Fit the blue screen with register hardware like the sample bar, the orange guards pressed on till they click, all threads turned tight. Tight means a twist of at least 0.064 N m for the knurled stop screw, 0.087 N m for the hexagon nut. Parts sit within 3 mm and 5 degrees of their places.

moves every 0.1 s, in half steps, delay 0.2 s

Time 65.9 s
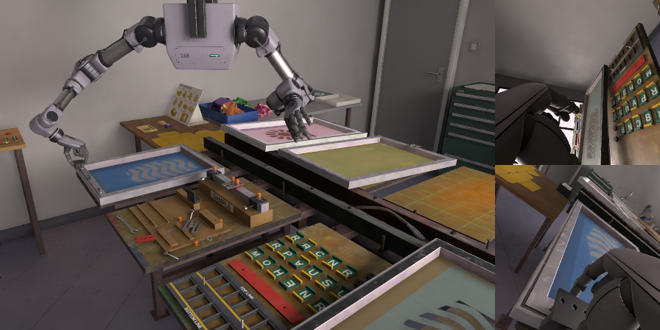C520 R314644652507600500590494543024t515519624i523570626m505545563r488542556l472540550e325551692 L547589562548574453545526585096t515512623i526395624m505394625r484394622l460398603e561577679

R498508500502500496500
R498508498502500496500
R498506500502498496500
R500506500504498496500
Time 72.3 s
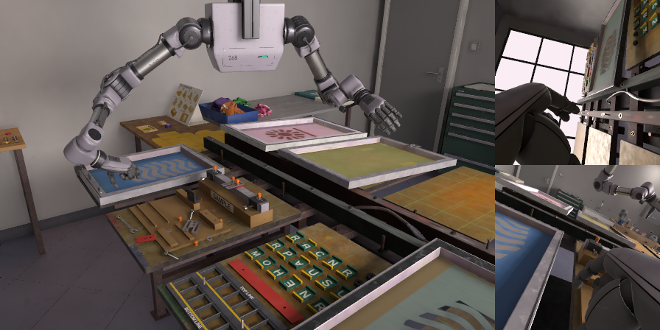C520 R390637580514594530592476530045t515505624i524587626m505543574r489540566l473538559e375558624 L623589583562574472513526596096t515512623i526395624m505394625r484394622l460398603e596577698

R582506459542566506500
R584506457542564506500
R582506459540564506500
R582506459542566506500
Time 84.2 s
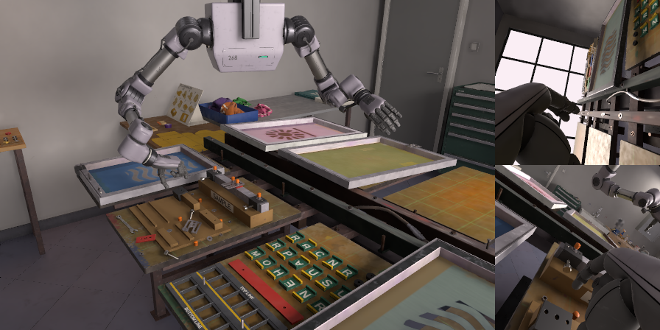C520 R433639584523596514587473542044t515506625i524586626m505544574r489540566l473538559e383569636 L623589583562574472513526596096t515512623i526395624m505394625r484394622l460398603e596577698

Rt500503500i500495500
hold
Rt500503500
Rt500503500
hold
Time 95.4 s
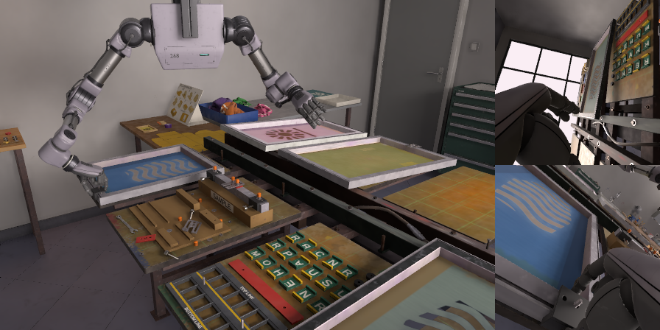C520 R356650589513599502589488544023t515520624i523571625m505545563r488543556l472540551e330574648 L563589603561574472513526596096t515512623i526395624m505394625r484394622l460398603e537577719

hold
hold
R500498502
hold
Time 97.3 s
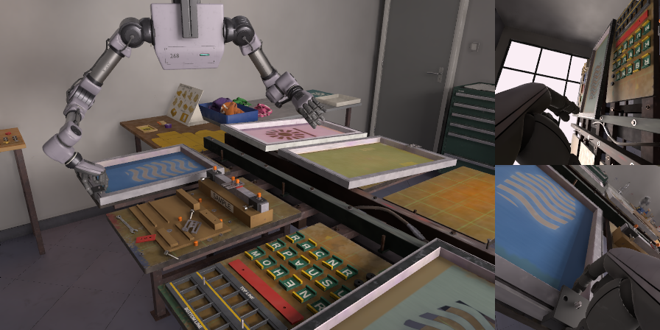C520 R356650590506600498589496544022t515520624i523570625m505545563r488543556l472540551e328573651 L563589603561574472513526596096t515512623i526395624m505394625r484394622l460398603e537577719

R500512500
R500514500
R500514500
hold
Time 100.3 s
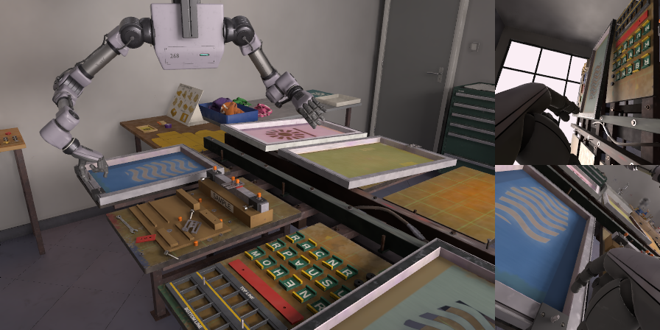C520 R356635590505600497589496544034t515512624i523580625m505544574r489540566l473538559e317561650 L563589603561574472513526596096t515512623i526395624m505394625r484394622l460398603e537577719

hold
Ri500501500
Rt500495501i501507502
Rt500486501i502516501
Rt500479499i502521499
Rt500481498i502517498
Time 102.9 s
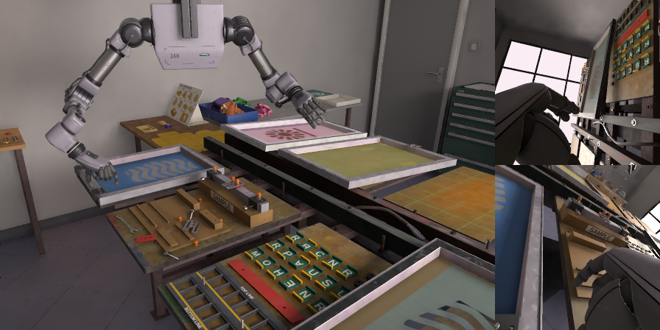C520 R370637573505600501600495499045t515507621i525591626m505544574r489540566l473538559e328573647 L563589604562574472513526596096t515512623i526395624m505394625r484394622l460398603e536577719

R572510412506572503500t500510494i500491486
R572510410508572503500t500504498i499491490
R570508410506570501500t500503500i499490495
R568508410506570503500t500504499i500498500
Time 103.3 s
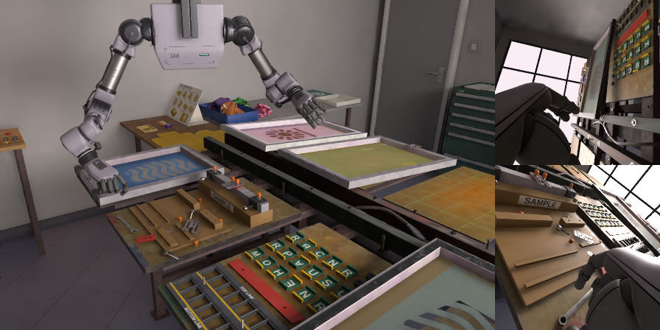C520 R385639554506600505587497451027t515520609i524579612m505544574r489540566l473538559e347585642 L563589604562574472513526596096t515512623i526395624m505394625r484394622l460398603e536577719

R568510412506572503500t501514497i499491497m500500498r500500498l500500499
R570510412508570503500t500502500i500498500m500499500r500500501l500500501
R570510410508570503500t500502500i499493498m500500499r500500499l500500499
R568508412506568503500t501508498i499487495m500500497r500500498l500500498
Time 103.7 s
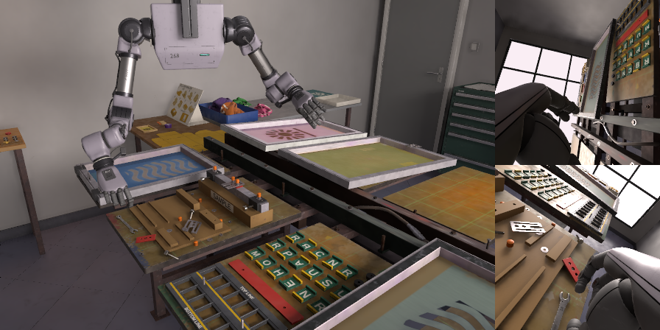C520 R399641536509599507552501415014t516528607i523570609m505544573r489540565l473538559e372591634 L563589604562573472513526596096t515512623i526395624m505394625r484394622l460398603e536578719

R566508418506566503500t500496501i500501501m500500501r500500501l500500501
R556510433506556503500r500500501l500500501
R538520453502538504500
R518528478500520504500
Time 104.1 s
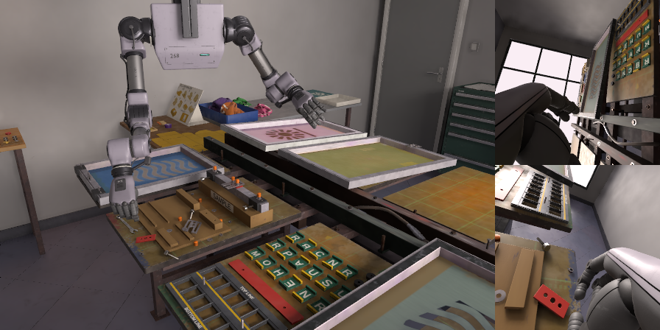C520 R413643519512599509509508401010t516529607i522564608m505543573r489540565l473538559e395587621 L563589604562573472513526596096t515512623i526395624m505394625r484394622l460398603e536577719

R502524496t500499500i500501500
hold
hold
hold
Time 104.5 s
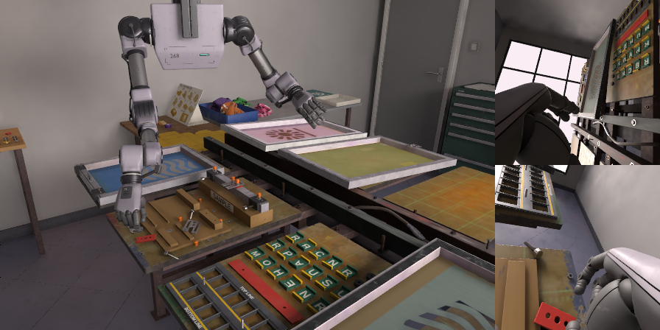C520 R416647515512599508495508400019t516523609i523570610m505543575r489540566l473538559e402582614 L563589604561574472513526596096t515512623i526395624m505394625r484394622l460398603e537577719

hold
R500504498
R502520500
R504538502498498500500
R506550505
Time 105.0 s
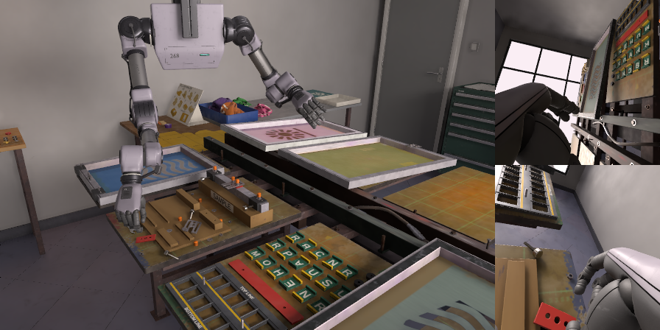C520 R417647514512599508495508400019t516523609i523570610m505543575r489540566l473538559e402582614 L563589604561574472513526596096t515512623i526395624m505394625r484394622l460398603e537577719

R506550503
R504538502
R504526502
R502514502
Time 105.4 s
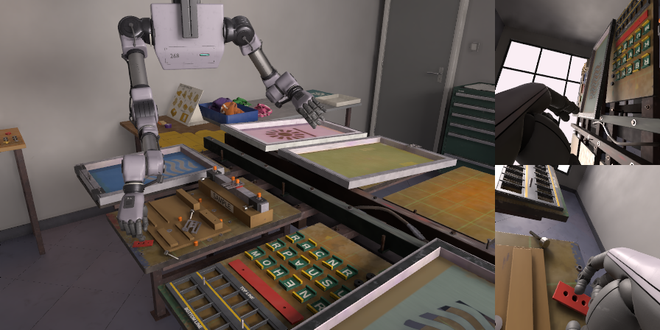C520 R417656515512599507496507400019t516523609i523570610m505543575r489540566l473538559e403580612 L563589604561574472513526596096t515512623i526395624m505394625r484394622l460398603e537577719

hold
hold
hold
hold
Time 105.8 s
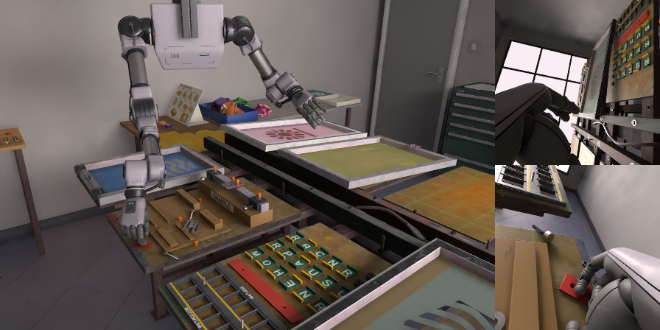C520 R418659515512599506496507400018t516523609i523569609m505543575r489540566l473538559e403579610 L563589603561574472513526596096t515512623i526395624m505394625r484394622l460398603e537577719

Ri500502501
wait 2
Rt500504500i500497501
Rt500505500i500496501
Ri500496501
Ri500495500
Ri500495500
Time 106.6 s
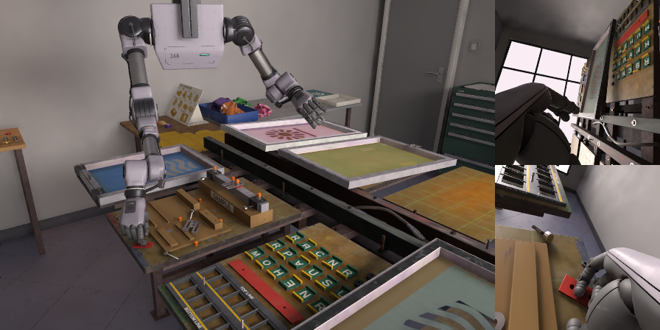C520 R418659515512599506496507400013t516526609i523566609m505543575r489540566l473538559e403579610 L563589603561574472513526596096t515512623i526395624m505394625r484394622l460398603e537577719

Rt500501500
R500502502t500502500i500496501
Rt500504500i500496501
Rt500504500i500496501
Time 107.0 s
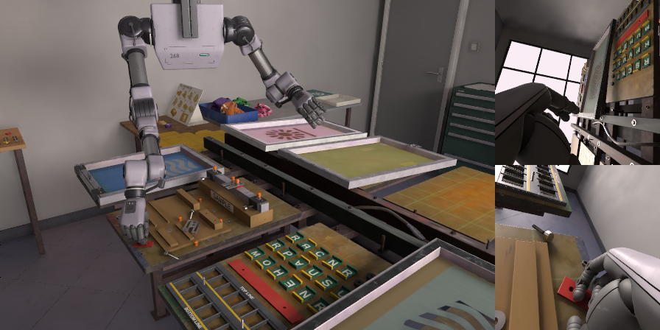C520 R418659515512599507496507400009t516528609i522560609m505543575r489540566l473538559e403579610 L563589603561574472513526596096t515512623i526395624m505394625r484394622l460398603e537577719

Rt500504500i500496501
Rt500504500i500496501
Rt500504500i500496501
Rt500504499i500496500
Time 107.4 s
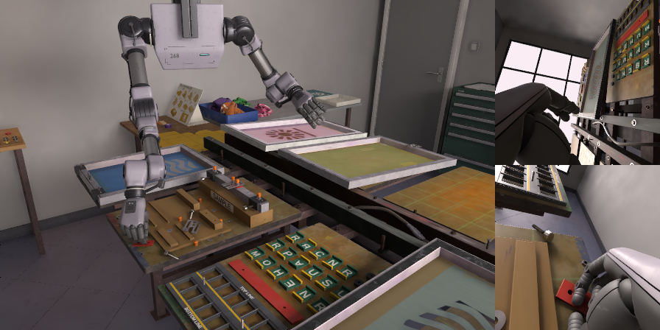C520 R418659515512599507496507400001t516532609i522555609m505543575r489540566l473538559e403579610 L563589603561574472513526596096t515512623i526395624m505394625r484394622l460398603e537577719

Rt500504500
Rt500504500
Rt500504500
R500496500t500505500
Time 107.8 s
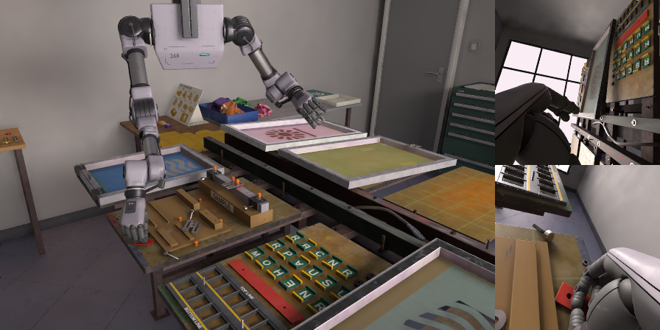C520 R418659515512599507496507400000t516537609i521550609m505543575r489540566l473538559e403579610 L563589603561574472513526596096t515512623i526395624m505394625r484394622l460398603e537577719

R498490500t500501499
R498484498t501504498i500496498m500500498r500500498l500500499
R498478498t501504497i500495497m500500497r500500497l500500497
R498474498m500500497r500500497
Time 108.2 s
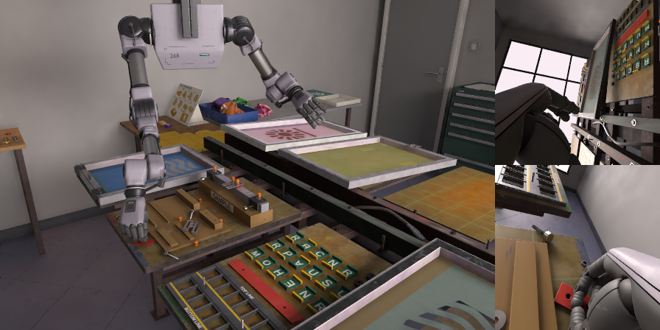C520 R418658515512599507496507400000t516539609i521551610m505543575r489540566l473538559e403579611 L563589604561574472513526596096t515512623i526395624m505394625r484394622l460398603e537577719

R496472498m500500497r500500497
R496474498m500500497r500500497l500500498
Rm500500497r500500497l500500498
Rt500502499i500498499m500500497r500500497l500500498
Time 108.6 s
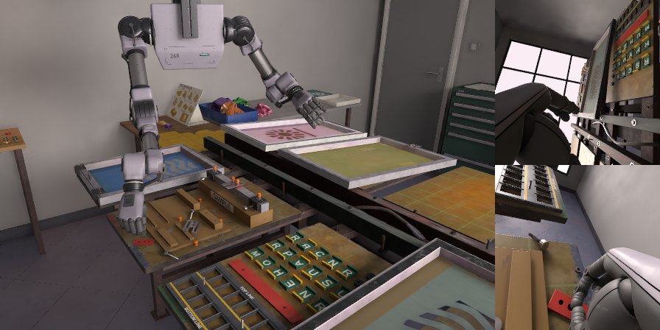C520 R417653515512599507496507400000t516540608i521549609m505543571r489540562l473538556e403581613 L563589604561574472513526596096t515512623i526395624m505394625r484394622l460398603e537577719

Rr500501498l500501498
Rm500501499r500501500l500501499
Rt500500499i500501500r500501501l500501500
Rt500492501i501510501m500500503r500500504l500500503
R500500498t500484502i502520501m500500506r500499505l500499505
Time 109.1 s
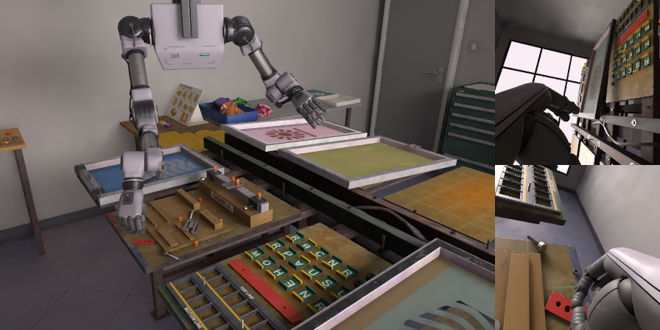C520 R417652515512599507496507400000t515539608i521549609m505544567r488541559l473539554e402581613 L563589603561574472513526596096t515512623i526395624m505394625r484394622l460398603e537577719

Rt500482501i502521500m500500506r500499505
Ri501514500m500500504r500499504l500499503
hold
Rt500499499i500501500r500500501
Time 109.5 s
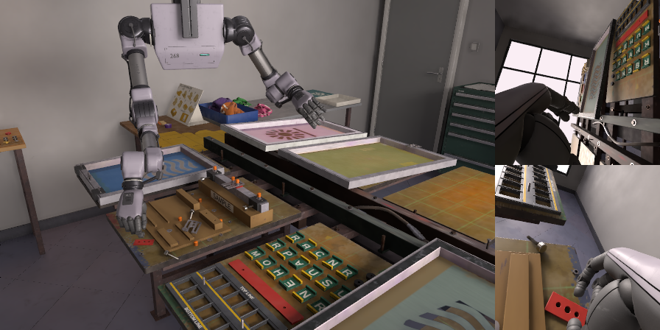C520 R417652514512599507496507400018t515524609i523569610m505544573r489540564l473538558e402581613 L563589603561574472513526596096t515512623i526395624m505394625r484394622l460398603e537577719

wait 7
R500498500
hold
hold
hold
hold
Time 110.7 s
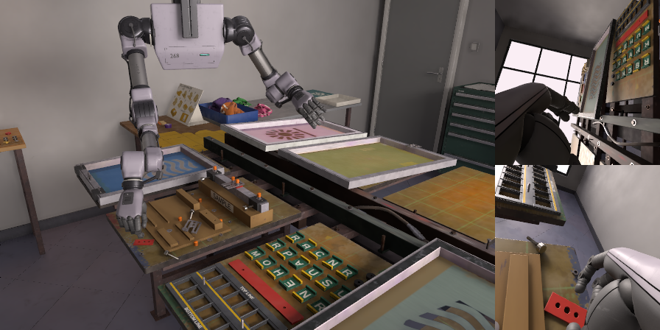C520 R417652514512599507496507400022t515521608i523572610m505543574r489540566l473537559e402581613 L563589603561574472513526596096t515512623i526395624m505394625r484394622l460398603e537577719

hold
R498502498498504504500
R497508494495510510500
R497514490493514515500
R495518489490514517500
R497522492493510513500
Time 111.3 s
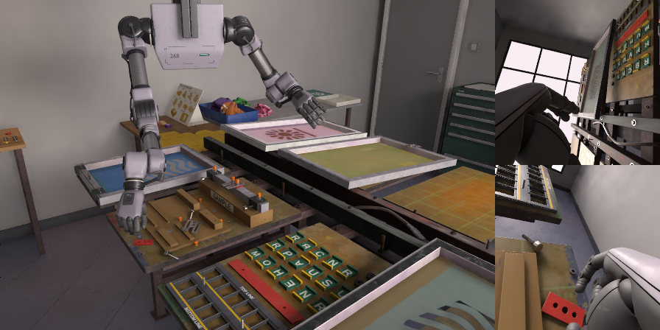C520 R416653514508600504492505400022t515521608i523572610m505543574r489540566l473537559e403581613 L563589604561574472513526596096t515512623i526395624m505394625r484394622l460398603e537577719

R498530496
R500530498
R498524498
R500516500
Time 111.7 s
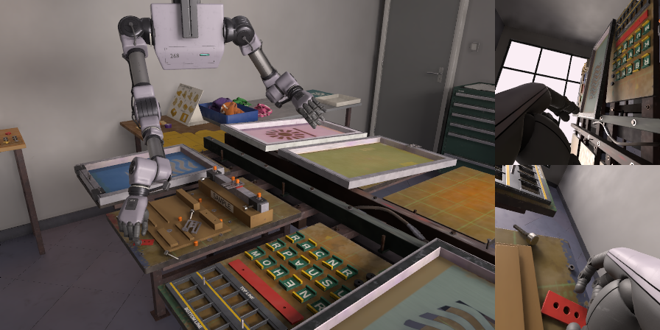C520 R416658512500600500486500401022t515521608i523572610m505543574r489540566l473537559e406578610 L563589604561574472513526596096t515512623i526395624m505394625r484394622l460398603e537577719

R500508500
hold
hold
Rt501502501i500499501
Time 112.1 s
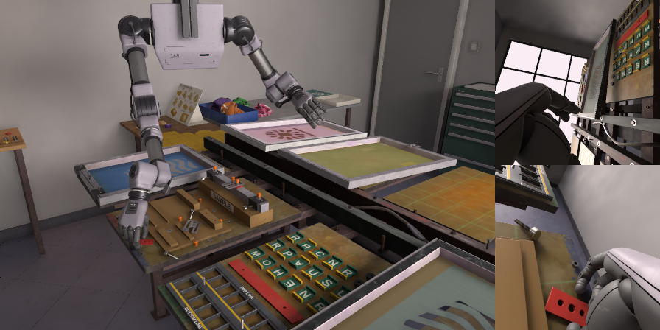C520 R416660512501600500486500401021t515521608i523571609m505543574r489540566l473537559e406575607 L563589603561574472513526596096t515512623i526395624m505394625r484394622l460398603e537577719

Rt501505501i500496501
hold
Rt500504500i500495500
Ri500495500
Ri500495500
Rt500501500i500495500
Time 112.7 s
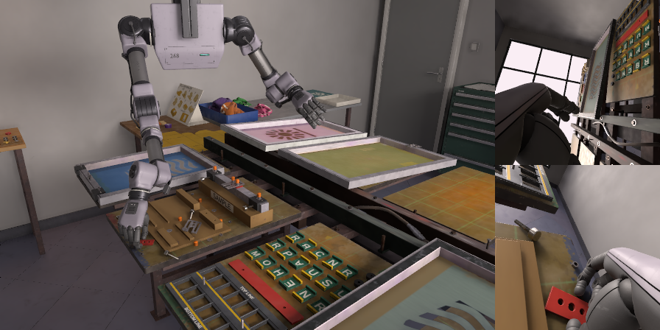C520 R416660511501600500486500401015t516525609i523568610m505543574r489540566l473537559e406575607 L563589603561574472513526596096t515512623i526395624m505394625r484394622l460398603e537577719

Rt500499500i500499500
Rt500502499i500498499m500500498r500500498l500501498
Rm500500497r500500497l500500497
R498502504t501504499i500496499m500500497
R498496502m500500497r500500497l500500498
R498488502t500504499m500500497r500500497l500500498
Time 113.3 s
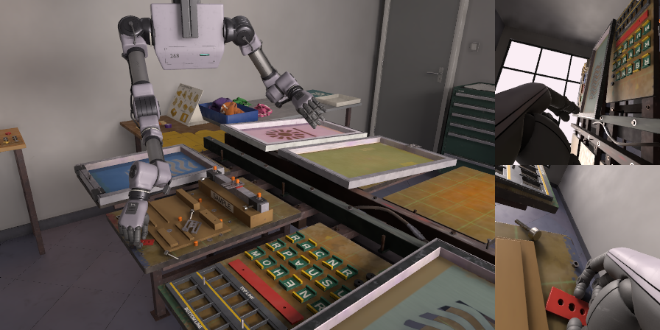C520 R416660511501600500486500401013t515526608i522564609m505543572r489540564l473538558e406575607 L563589603561574472513526596096t515512623i526395624m505394625r484394622l460398603e537577719

R500480502i500495498m500500497l500500498
R502476500t500505499m500500497r500500497l500500498
R502472500
R500470500m500500497r500501498l500501498
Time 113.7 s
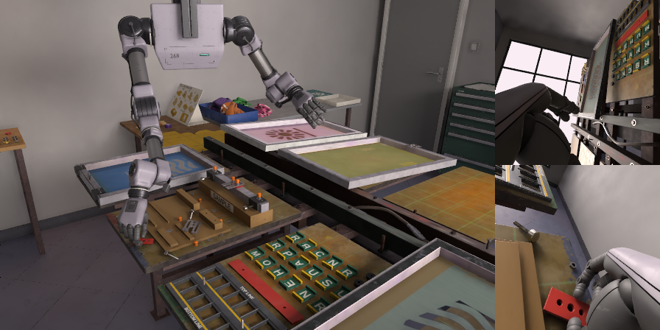C520 R415658512500600500486500401012t515526608i522563610m505544569r489540561l473538555e406577609 L563589603561574472513526596096t515512623i526395624m505394625r484394622l460398603e537577719

R500480502
hold
R500500500m500501499r500501499l500501499
hold
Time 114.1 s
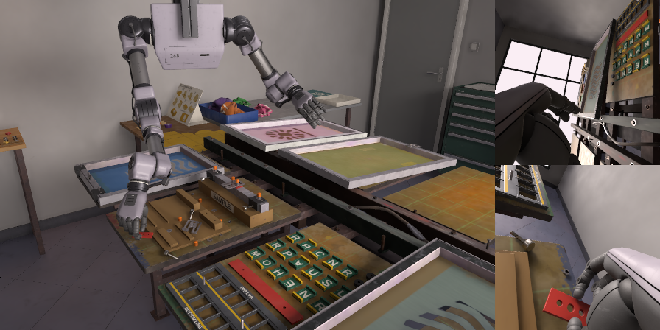C520 R415653512501600500486500401012t515526609i522563610m505544565r488541558l473538553e406579612 L563589604561574472513526596096t515512623i526395624m505394625r484394622l460398603e537577719

hold
hold
R486496519500506500500
R470492539500510500500
R454492566500516500500
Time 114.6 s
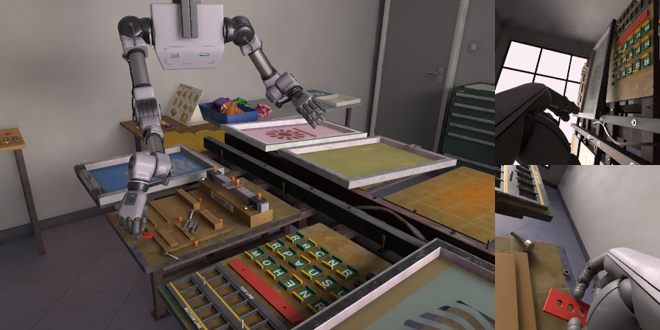C520 R415653512500600500485500401012t515526609i522563610m505544564r488542558l472539552e406579612 L563589603561574472513526596096t515512623i526395624m505394625r484394622l460398603e537577719

R443488579498520500500
R436486589498524500500
R429484594500524500500
R429484594500524500500
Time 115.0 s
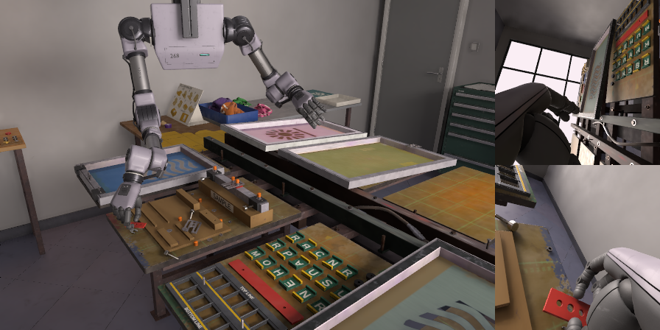C520 R405650526501600499473499404012t515526609i522563610m505544564r488542558l472539552e401588627 L563589603561574472513526596096t515512623i526395624m505394625r484394622l460398603e537577719

R429484596500526498500
R431486596500526498500
R429484596500526500500
R429484594502524500500
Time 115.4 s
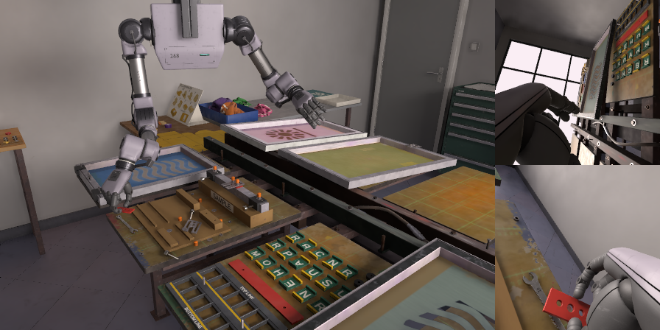C520 R391647545502600498457499410012t515526609i522563610m505544564r488542558l472539552e394595647 L563589603561574472513526596096t515512623i526395624m505394625r484394622l460398603e537577719

R429484594502524498500
R429484594500526498500
R431484594500526500500
R431484594500524500500
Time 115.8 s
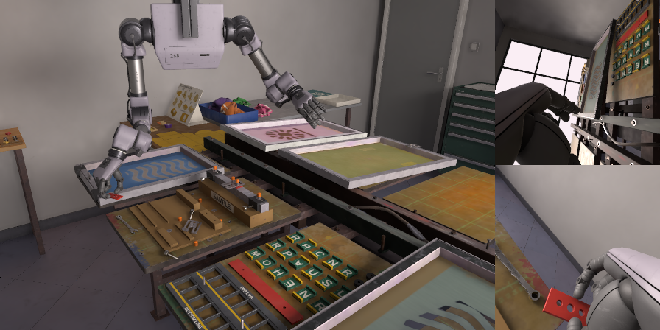C520 R377643565503600498442500419012t515526609i522563610m505544564r488542558l472539552e384596665 L563589603561574472513526596096t515512623i526395624m505394625r484394622l460398603e537577719

R429484596500524500500
R429486594500524500500
R433486592500524500500
R431484596502524500500
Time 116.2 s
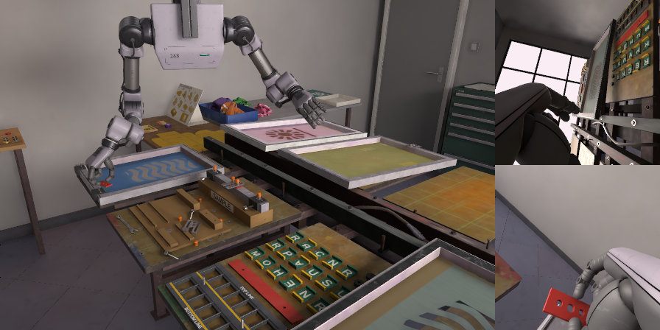C520 R362640584502600497428499430012t515526609i522563610m505544564r488542558l472539552e370591683 L563589604561574472513526596096t515512623i526395624m505394625r484394622l460398603e537577719

R431484596502526498500
R431484592500524498500
R429484594500524500500
R434484588500524500500
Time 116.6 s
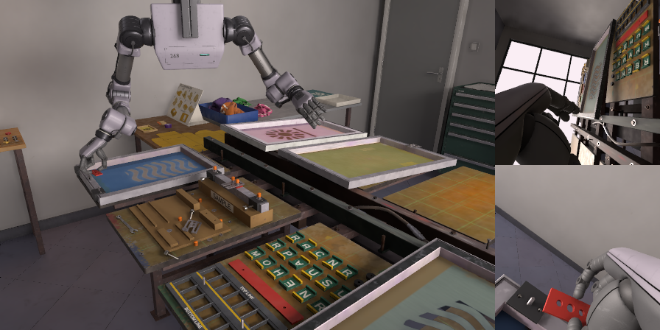C520 R349636604503600496417501444012t515526609i522563610m505544564r488542558l472539552e353580698 L563589603561574472513526596096t515512623i526395624m505394625r484394622l460398603e537577719

R443488577500522500500
R461506553500514500500
R481522528500508500500
R495520510
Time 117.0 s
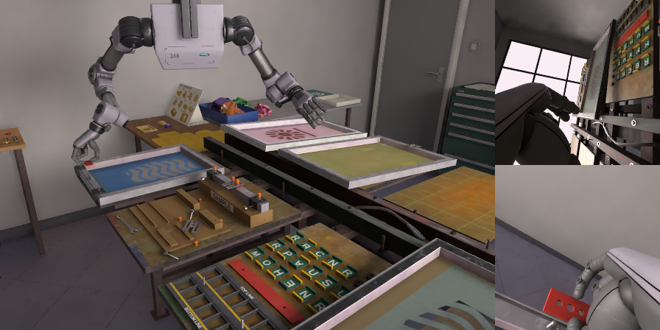C520 R336634621502600496410500457012t515526609i522563610m505544564r488542558l472539552e332558706 L563589604561574472513526596096t515512623i526395624m505394625r484394622l460398603e537577719

hold
R498500500
hold
hold
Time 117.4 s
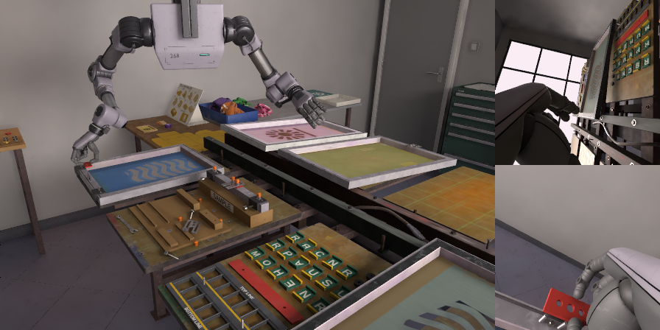C520 R334637623502600495409500459012t515526609i522563610m505544564r488542558l472539552e331556707 L563589603561574472513526596096t515512623i526395624m505394625r484394622l460398603e537577719

hold
R500518498502498498500
R502534498
R502540500
R502534500
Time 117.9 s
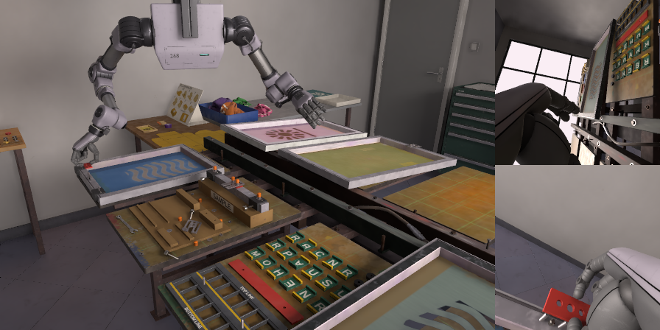C520 R334639623503600497409501459012t515526609i522563610m505544564r488542558l472539552e332557707 L563589604561574472513526596096t515512623i526395624m505394625r484394622l460398603e537577719

R500520500500500498500
R500508500
hold
R500500500
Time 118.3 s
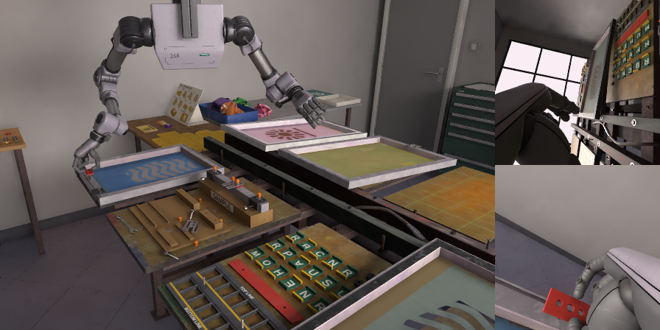C520 R335645623504600497409502459012t515526609i522563610m505544564r488542558l472539552e337562708 L563589603561574472513526596096t515512623i526395624m505394625r484394622l460398603e537577719

hold
R500504500
R500510500500500502500
R500514500
R500516500
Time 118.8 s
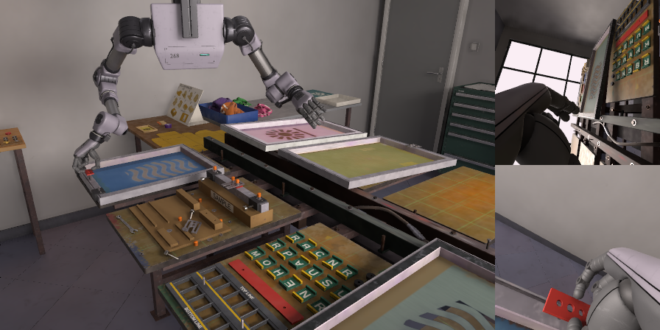C520 R335645623504600497409502459012t515526609i522563610m505544564r488542558l472539552e337562707 L563589603561574472513526596096t515512623i526395624m505394625r484394622l460398603e537577719

R500516500
R500516500
R500514500
R500510500
